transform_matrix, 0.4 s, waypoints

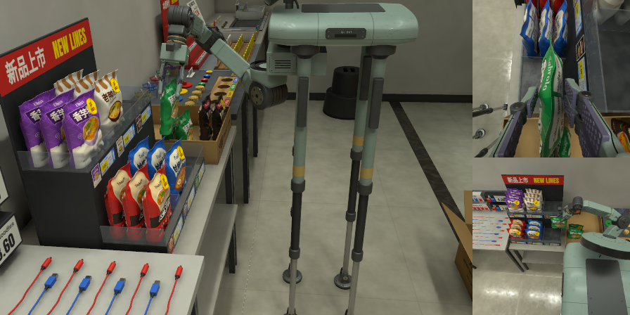R 528 239 1101, 9 49 -87, 99 0 10, 39. Base. Camera 122 1597 1568, 13 -88 -46, -99 -13 -3
matrix: -0.050 0.995 0.088 0.528 0.870 0.000 0.493 0.239 0.491 0.101 -0.865 1.101; gripper: 0.039
base: 0.000 0.000 0.000

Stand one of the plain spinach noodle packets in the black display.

matrix: -0.060 0.993 0.102 0.527 0.866 0.001 0.500 0.301 0.497 0.119 -0.860 1.047; gripper: 0.036
